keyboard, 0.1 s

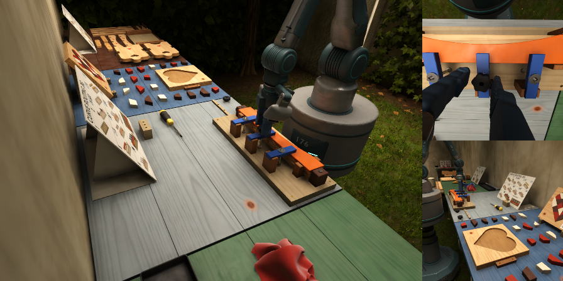R 200 487 757, -1 100 1, 17 1 -98, 45. Base. Camera 597, 2 58 82, 100 -3 0

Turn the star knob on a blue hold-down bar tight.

> d4 w2 q13
